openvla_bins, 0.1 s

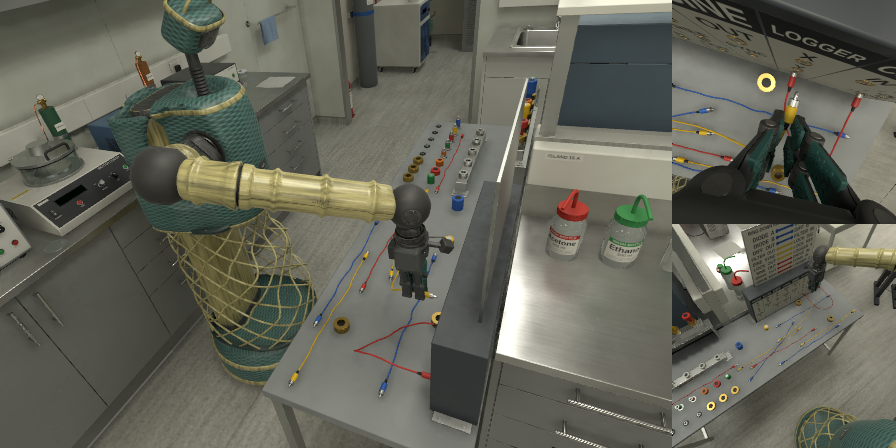R 181 148 949, 17 79 59, -41 60 -69, 11. Camera 875, -12 -79 -60

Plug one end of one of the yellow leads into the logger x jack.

134 128 126 128 127 129 0
